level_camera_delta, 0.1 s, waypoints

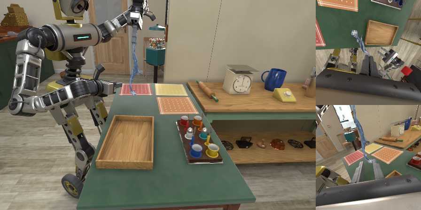R -182 300 773, 45 21 87, 89 0 -46, 25. L -118 123 946, -9 93 -35, -5 -35 -93, 2. Base. Camera 543, 2 46 89, 100 -4 0

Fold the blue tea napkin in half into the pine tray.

R500500499499501500500 L499499501499522492498 B500500500
